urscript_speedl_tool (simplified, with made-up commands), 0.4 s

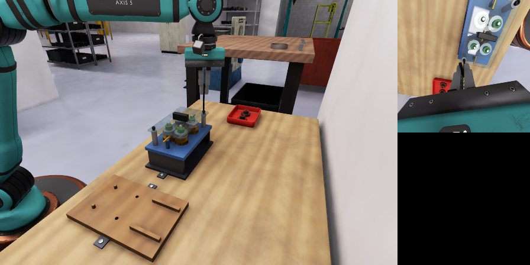R 16 203 624, 0 100 0, -100 0 -3, 4. Camera 412, 0 49 87, 100 0 0

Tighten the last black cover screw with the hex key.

speedl(in_tool([0.000, 0.005, 0.003, 0.01, 0.00, 0.73]), a=5)
rq_move(254)
